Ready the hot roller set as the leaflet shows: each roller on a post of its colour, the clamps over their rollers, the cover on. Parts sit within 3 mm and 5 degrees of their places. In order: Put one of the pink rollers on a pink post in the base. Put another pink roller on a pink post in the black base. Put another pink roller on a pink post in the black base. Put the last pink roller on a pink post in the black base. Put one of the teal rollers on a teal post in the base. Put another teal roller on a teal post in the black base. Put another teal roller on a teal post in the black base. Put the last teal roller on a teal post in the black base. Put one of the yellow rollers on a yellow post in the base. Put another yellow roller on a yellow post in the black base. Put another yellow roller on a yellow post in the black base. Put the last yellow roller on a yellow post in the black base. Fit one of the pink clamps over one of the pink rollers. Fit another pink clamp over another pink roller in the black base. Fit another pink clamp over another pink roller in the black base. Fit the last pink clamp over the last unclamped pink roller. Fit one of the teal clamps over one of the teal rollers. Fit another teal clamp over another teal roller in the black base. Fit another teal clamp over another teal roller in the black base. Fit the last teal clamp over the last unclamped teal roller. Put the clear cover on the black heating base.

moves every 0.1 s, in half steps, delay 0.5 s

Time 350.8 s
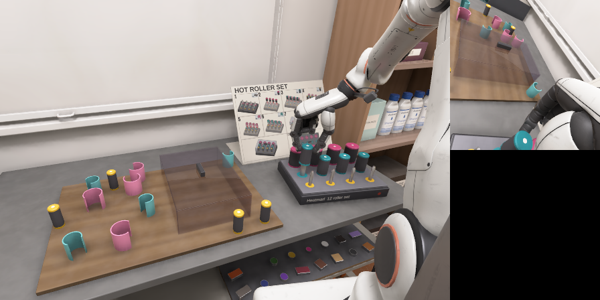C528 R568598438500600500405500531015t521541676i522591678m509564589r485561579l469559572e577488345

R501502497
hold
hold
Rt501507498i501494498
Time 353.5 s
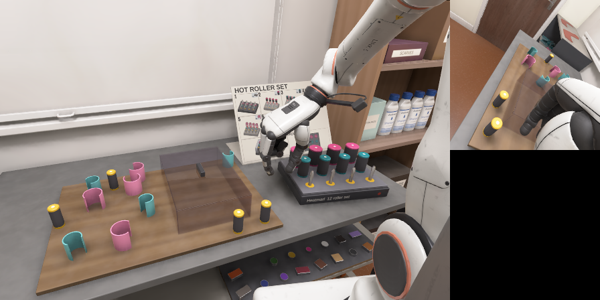C528 R538596402501600502403502475017t521539677i522594678m509561605r486557594l469555584e566480327

hold
hold
R502520495
R506540493
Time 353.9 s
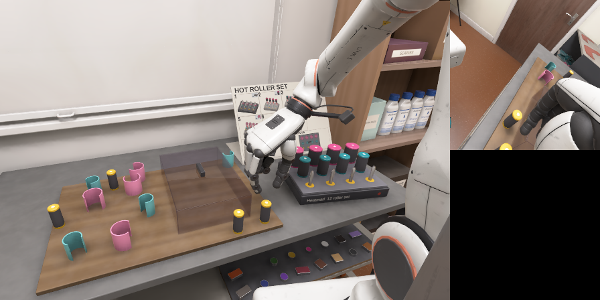C528 R531602392501600501407502462018t521539676i522595678m509561605r486557594l469555584e564480324

R506550493
R503548497
R502540499
R502528499
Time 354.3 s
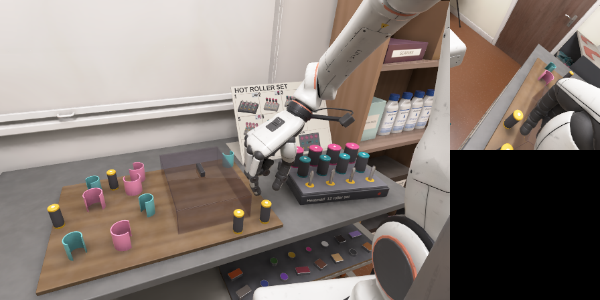C528 R531603392500600500407500462018t521539676i522595678m509561605r486557594l469555584e564480326

R501514497
hold
hold
Rt500502500i500496500
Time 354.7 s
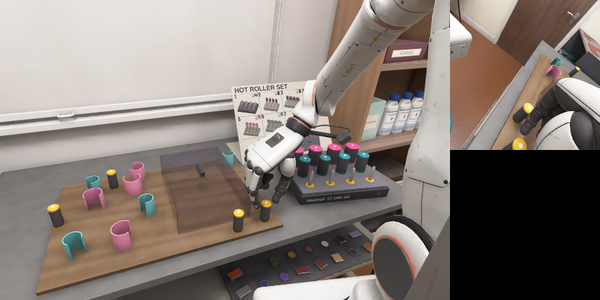C528 R531614391500600499408500462018t521539676i522595678m509561605r486557594l469555584e564482331

Rt500505500i500494500
Ri500493499
Rt500504500i500493499
Rt500504500i500494500
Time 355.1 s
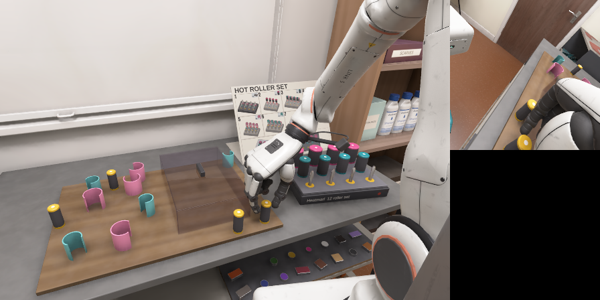C528 R531617391500600500408500462018t521539676i522595678m509561605r486557594l469555584e564483334

Rt500503499i500497499m500500499
Rt501507498i501493498m500500496r500501497l501501497
Rt501510497i502490497m500499495r500500496l501501496
Rt501511497m500500495r500500496
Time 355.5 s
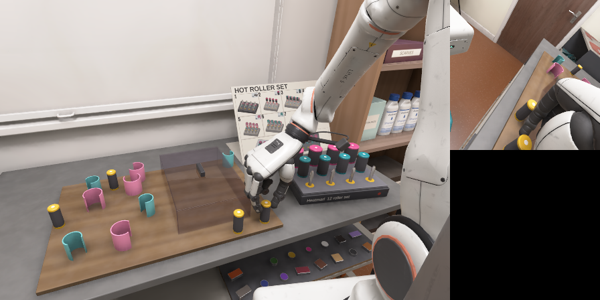C528 R531617391500600500408500462011t521543677i522589678m509561605r486557594l469555584e564483334

Rt501512497i502489497m500500495r500500496l501501496
Rm500500496r500500496
Rt501512497i501488496m500500496r500501496l501501497
Rm500500496r500501496l500501497
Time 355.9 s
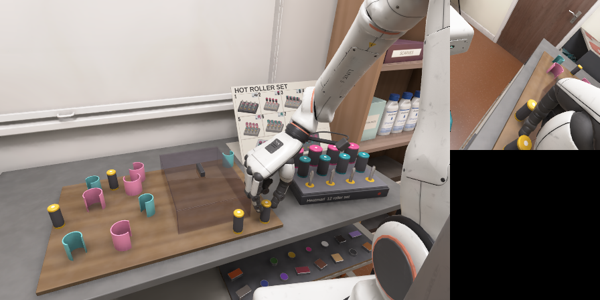C528 R531617391500600500408500462009t521544676i522587678m509562603r486557592l470556582e564482334

R502496499t501513497m500500496r500501496l500501497
R500480500m500500496r499501496l500501497
R500460500t501514496i502488496m500501496l500501497
R501434497i502487496r499502498
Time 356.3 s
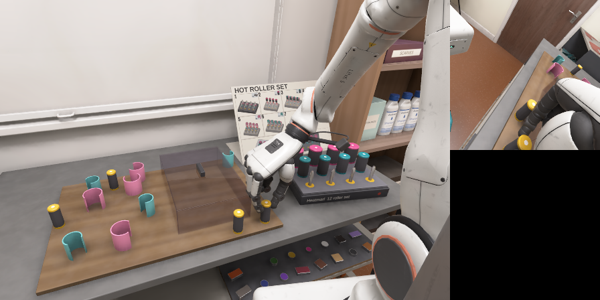C528 R531617391500600500408500462008t521544676i523586678m509562597r486557587l470557578e564483334

R502414499t502515496i502486496m500502498r500502498l500501499
R510398505
R528394513497502499500r500502499
R565424530497512499500
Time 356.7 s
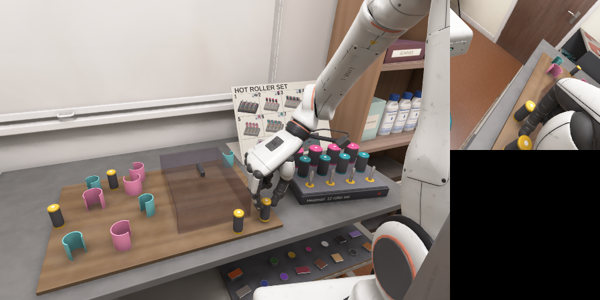C528 R531614392500600500407500462008t521544676i522586678m509562592r486558582l470559574e564482333

R600462547497520499500
R620488554498526501500
R622498556497528499500
R622500556499530498500
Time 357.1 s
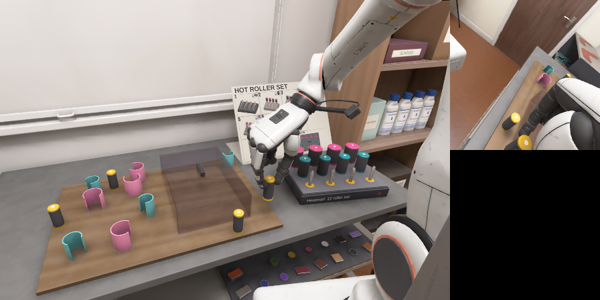C528 R533594392500600501407500462009t521545676i522587678m510564589r486560580l469560572e564479322

R622502556499530496500
R622502554500530496500
R622502554500530496500
R624500555501530497500
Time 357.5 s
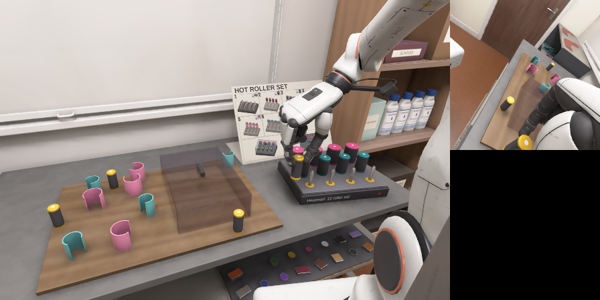C528 R554586402499600500403499478009t521545676i522587678m510564589r486561580l469560572e568479322

R622502554501528497500
R619502553503528497500
R612504551502528495500
R598510543502520495500
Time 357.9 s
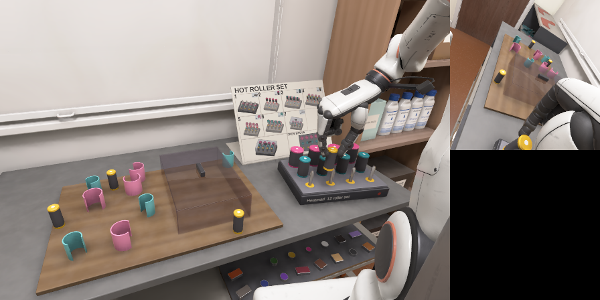C528 R580586414499600499400499500009t521545676i522587678m510564589r486561580l469560572e576482331

R578518534503512497500
R549524522
R523526508
R507516502
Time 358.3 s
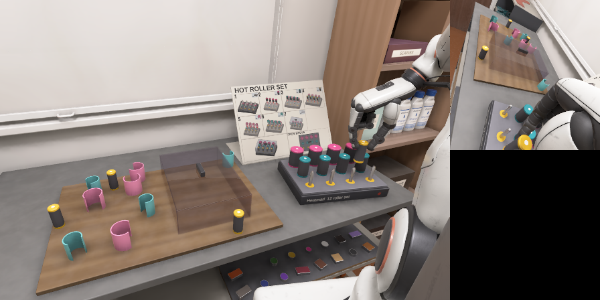C528 R607586426499600499403499522009t521545676i522587678m510564589r486561580l469560572e588489341

hold
hold
hold
hold
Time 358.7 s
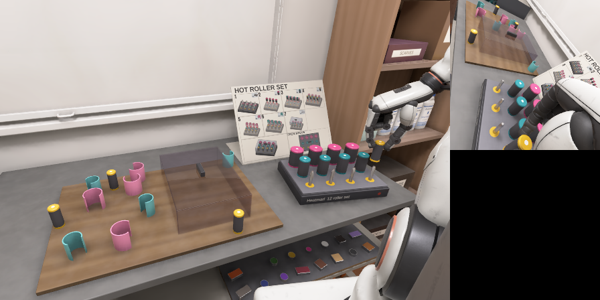C528 R621591432499600499405499530009t521545676i522587678m510564589r486561580l469560572e597496348

hold
hold
R497498499
hold
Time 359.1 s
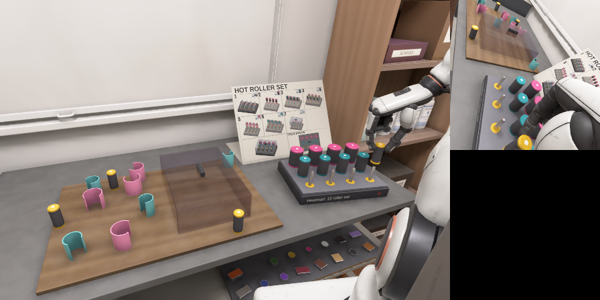C528 R622592433500600500405500530009t521545676i522587678m510564589r486561580l469560572e598497349

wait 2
R499506492501500502500
R499512487503500503500
R500514489
R499508496
R497508499
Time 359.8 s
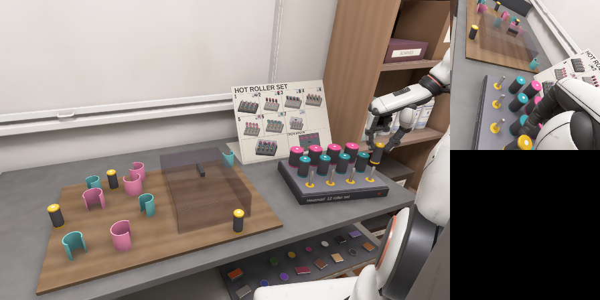C528 R622592433500600500405500530009t521545676i522587678m510564589r486561580l469560572e598497348

R499512498
R499524496
R499534496
R499540498
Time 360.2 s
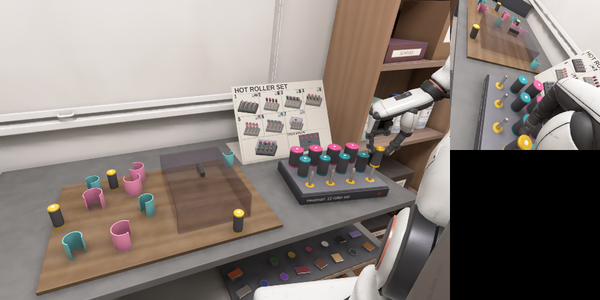C528 R622595431499600501405498530009t521545676i522587678m510564589r486561580l469560572e598496348

R499540498
R497534499
R499524496
R499512496
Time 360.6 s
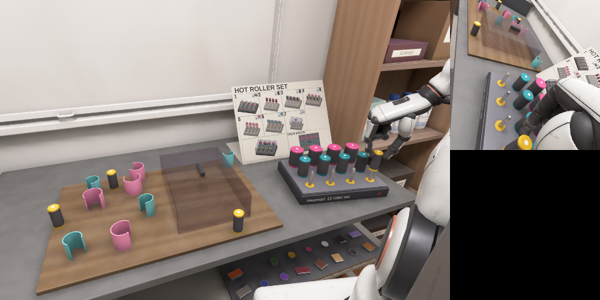C528 R622599431499600501405498530009t521545676i522587678m510564589r486561580l469560572e599497349

hold
hold
Rt501507498i501492498
Rt501500500i500500501
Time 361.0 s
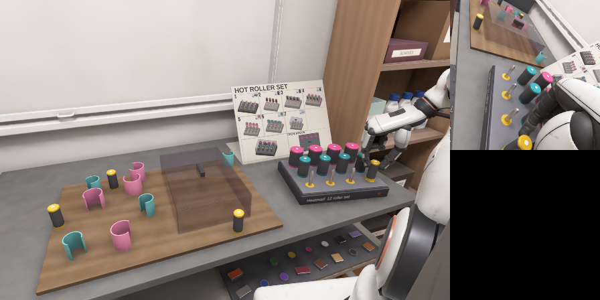C528 R622608432499600501405498530009t522545676i522586678m510564589r486561580l469560572e600500351

Rt500499500i500501500
Rt500499500i500501500
Rt500498500i500502499
Rt500497500i500503500
Rt500497500i499503500
Rt500499500i499503500m500500503r500499502l500499502
Rm500498509r500500505l501497507
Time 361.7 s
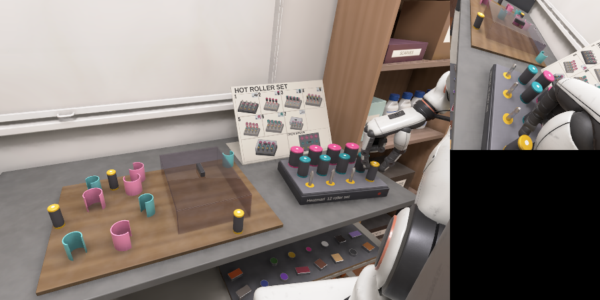C528 R622609431499600501405498530011t522544676i522588679m510564589r486561580l469560572e601500351

Rm500499506r500498506l500498504
R497488499m499499509r500495507l501498507
R497470499m499500508r500496506l500500504
R486450492t500498500i500501500m499500507r500498505l500500504
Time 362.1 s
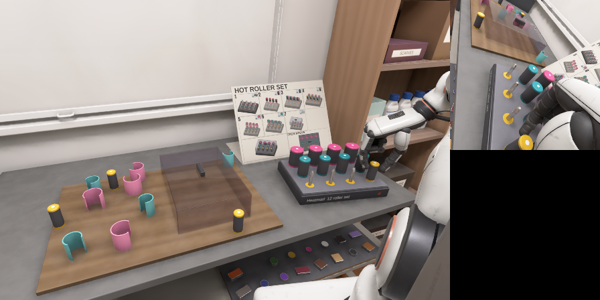C528 R622609431499600501405498530016t521541676i522591678m510564589r486561580l469560572e601500351

R462438480r500500503l500500502
R431446467497496499500m500500502r500500502
R398470454497488499500r500501502l501499501
R382490445497484499500r500501502l501499501
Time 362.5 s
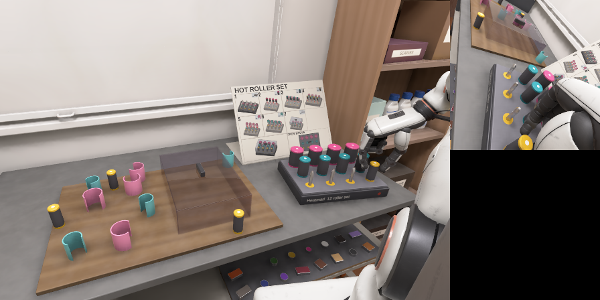C528 R621608431499600501405498530016t521540676i521593678m509562597r486558587l469557578e600500351

R377496443497482499500m500500501l501499501
R376496441498480501500
R376498441499480503500l500500501
R379498442499482503500
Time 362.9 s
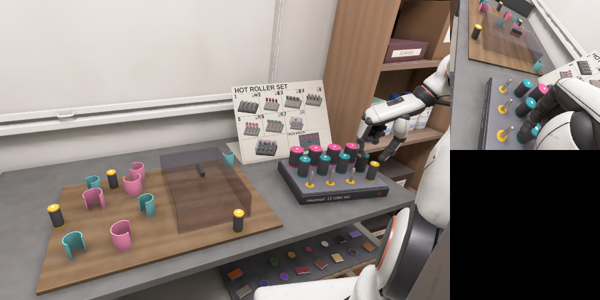C528 R613597428499600501404499529018t521539676i521595678m509562604r486556592l469557583e594493345

R377500443497482503500
R377498443497480503500
R379498442499480503500
R379498442499482503500
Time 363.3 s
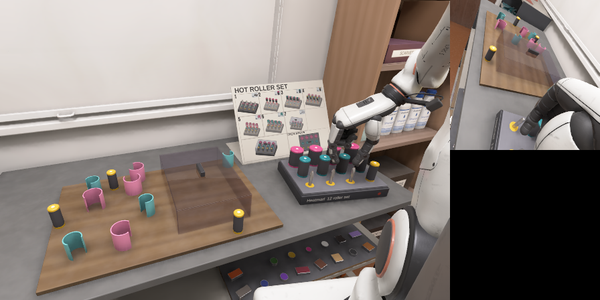C528 R587596416501600501401501516018t521539676i521595678m509561605r486557594l470555584e580484334

R377498443500480504500m499500500l501500500
R380500444500480504500
R381502443500482504500
R390506448498486505500i501499499
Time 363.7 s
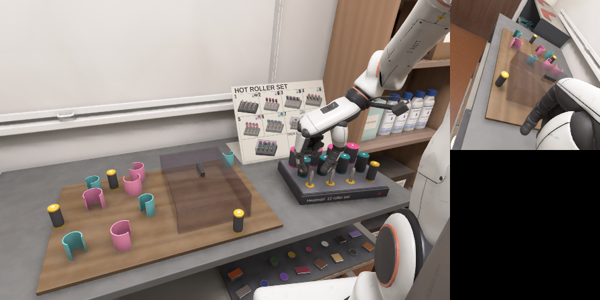C528 R560596404502600500400502501018t521539676i521595678m509561605r486557594l469556585e570479323

R411516457500492504500
R438526468500496504500
R468530484
R490524495
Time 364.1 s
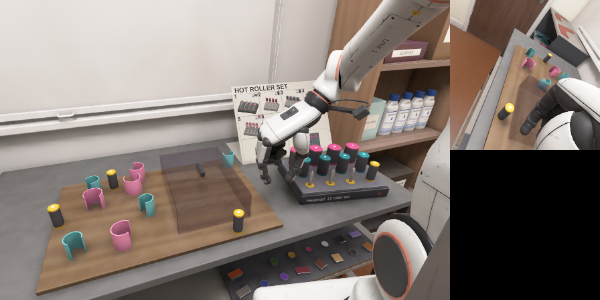C528 R534596392502600501401502486018t521539676i521595678m508561605r486557594l470556585e565478314

R500510500m499500500
hold
hold
R500500500
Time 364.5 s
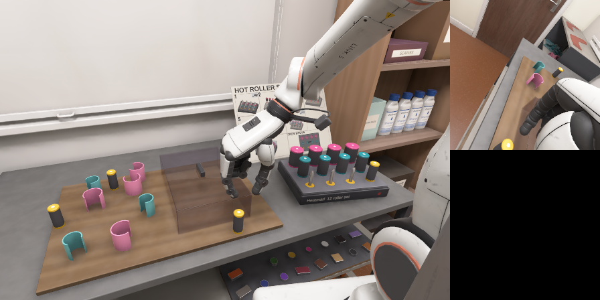C528 R514599382502600500402502479017t521539676i523593677m508562605r486557594l470556585e563477311

R500504500m499500500
R500520500
R501538497i500501500m499500500
R501548497i501501500m499500500
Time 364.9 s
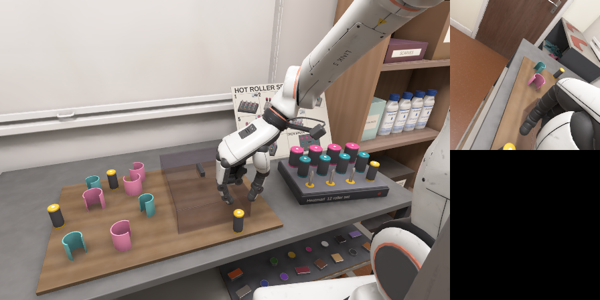C528 R513603382501600500402501479017t521539676i523593677m508562605r486557594l470556585e563478313

R502550499m498500500
R502540499
R502526499i501501501
R502512499m499500500
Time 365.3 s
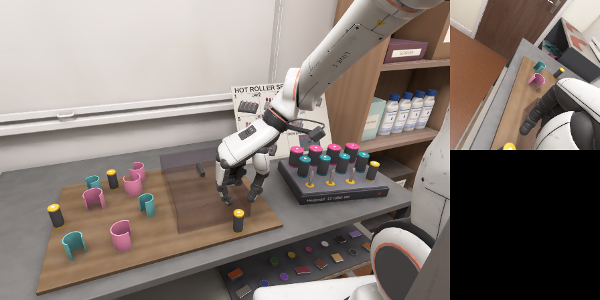C528 R512605382500600500402500479017t521539676i523593677m507562606r486557594l470556585e562478315

Rm499500500
Rm499500500
Rt500502500i500499499
Rt500504500i500497499
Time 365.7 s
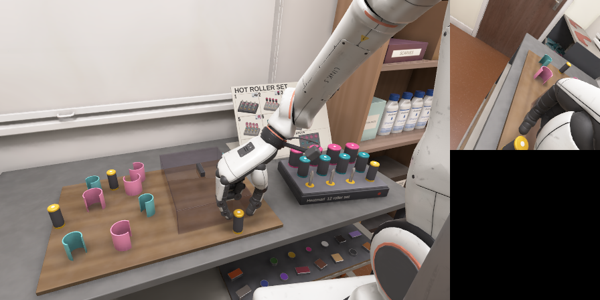C528 R512615382500600499402500479018t521539676i525593677m506562606r486557594l470556585e560479323

Rt500504500i500498500m499500500
Rt500504500i500500501
Rt500503500i500499500m499500500
Rt500503500i500498500m499500500
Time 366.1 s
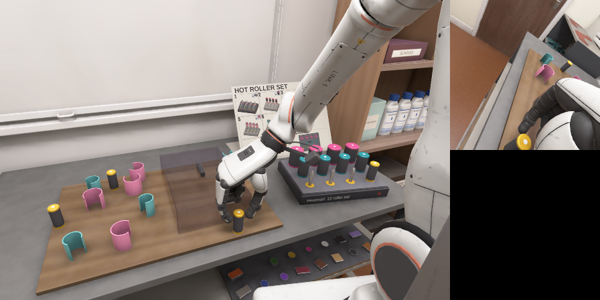C528 R512617382500600500402500479018t521539676i526594678m505562606r486557594l470556585e560480324

Rt500503500
Rt500503500i501498500m499500500
Rt499503500i499498499m500501501
Rt500499500i498501499m501501501
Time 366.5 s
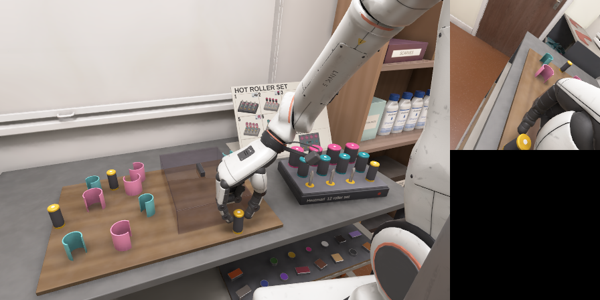C528 R512617382500600500402500479013t522543676i527593678m504562605r486557594l470556585e560480324

Rt500504499i497498499m502500499r500500499l500500499
Rt501509497i498492498m502500495r500500496l500500496
Rt501512496i499489497m502499495l501500496
Rt501510497m502500495r500500496l501501496
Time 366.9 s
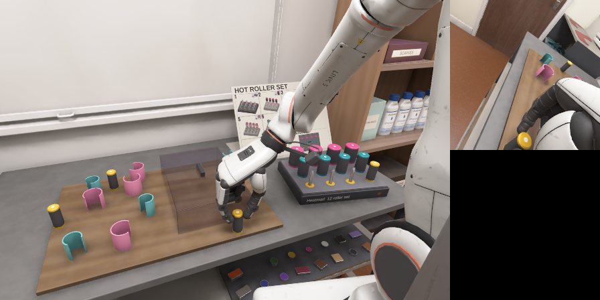C528 R512617382500600500402500479009t522546676i528592679m504561605r486557594l470556585e560480324

Ri500489497m501500496r500500496l501501496
Ri500489497m501500496r500500496
Rm501500496r500501496l500501497
Ri500490497m501500496r500501496l500501497
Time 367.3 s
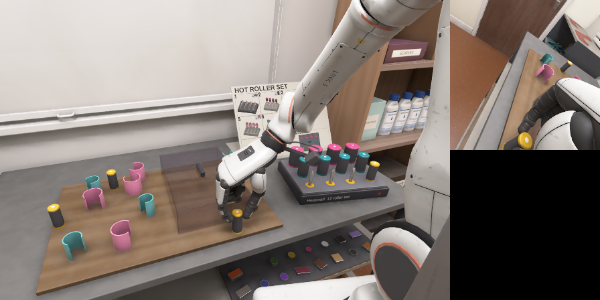C528 R512617382500600500402500479007t521548676i526591678m506561603r486557592l470556583e560480324

Rm501500496r499501496l500501497
R502500499t500510497i499490497m501501496r499501496l500501497
hold
Ri501489497m500502498r500502498l500501498
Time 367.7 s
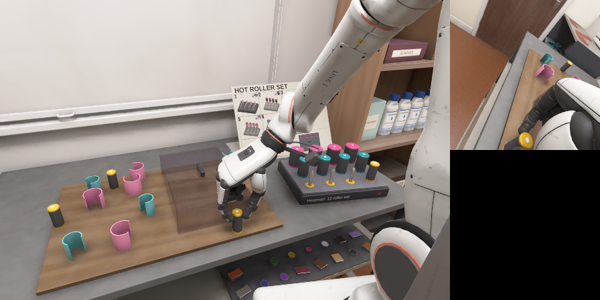C528 R512617382500600500402500479006t521549676i525591677m508561597r486557587l470557578e560480324

R502498499
hold
Rt499510497m500501499r499502499
R502488499
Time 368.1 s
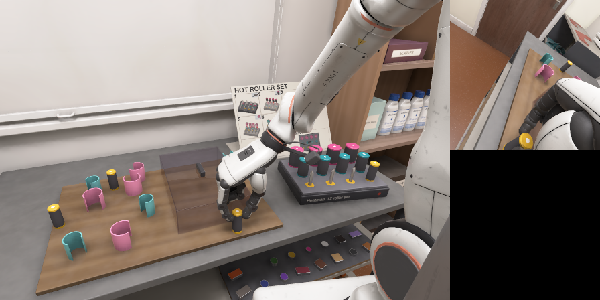C528 R512617382500600500402500479006t521549676i523591677m509562592r486558582l470558574e560480324

R502470499
R502446499
R502422499
R508402503i501488497
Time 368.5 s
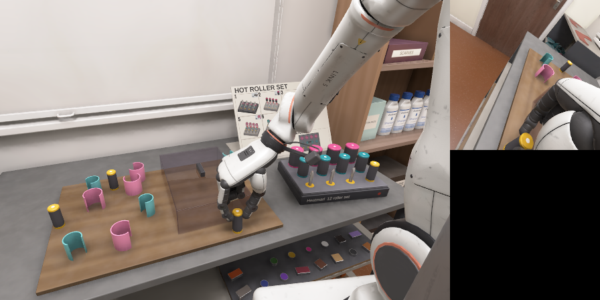C528 R512617382500600500402500479007t521549676i523591677m509564590r486559580l469559572e560480324

R521390509t501511497
R551408525497504499500
R589444547497508499500i502487497
R616478560497512499500
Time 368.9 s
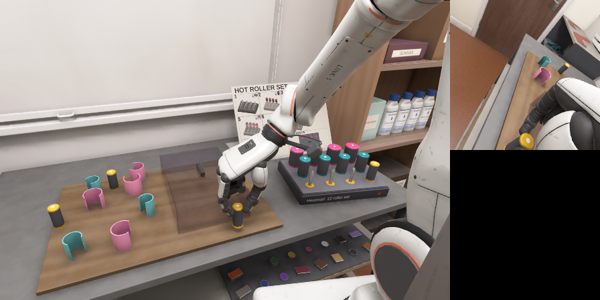C528 R513611382500600500402500479007t519549675i523591677m509564589r485561579l469559572e561478319

R623496564497514499500
R625500563497514497500
R623502562499514496500
R622502560499514496500
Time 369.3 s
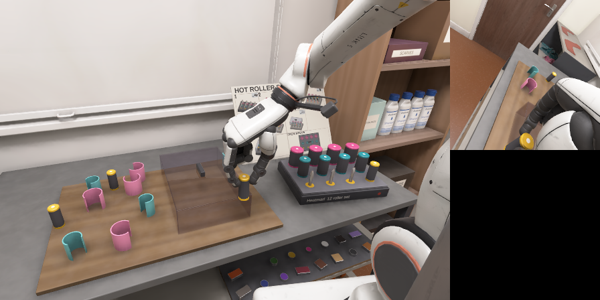C528 R518589385500600501402500480007t519549676i522591677m509564589r485561579l469559572e565477306

R624502561499514496500t500511497
R623502562500514496500
R625502563500514496500
R624504561500514496500
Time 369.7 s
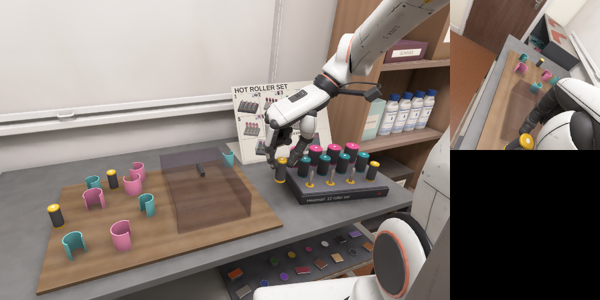C528 R543586398499600500401499490007t519549676i523590678m509564589r485561579l469559572e566478314

R621504558500514496500
R609506554501512497500
R591514546501508497500
R566522532
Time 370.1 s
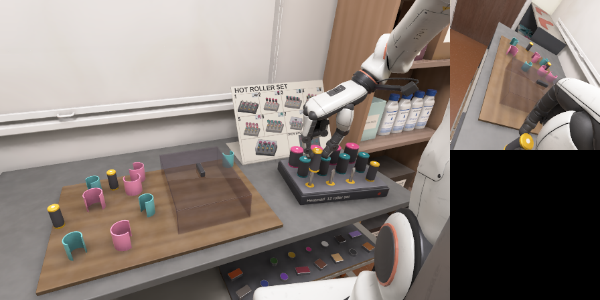C528 R570586411498600500400498501007t518548676i523590678m509564589r485561579l469559572e574481328

R539528517503502497500
R515522505
R504510500
R499502498501500497500
